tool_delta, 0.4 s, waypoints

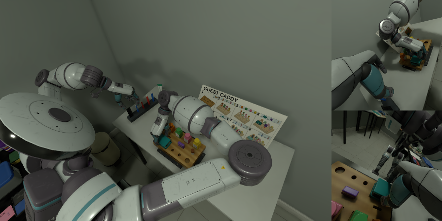R -120 751 452, 0 100 0, -68 0 -73, 31, tips 22 25 153, 21 97 155, 9 55 79. L -286 597 599, 0 100 0, -97 1 -26, 35, tips 22 -20 153, 21 -96 155, 9 -54 93. Camera 1634, -10 74 66, 99 13 0

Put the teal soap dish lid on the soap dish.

R500495507500500500485t502529493i504472494m500501499 L500500500t500500500i500499500m500500500
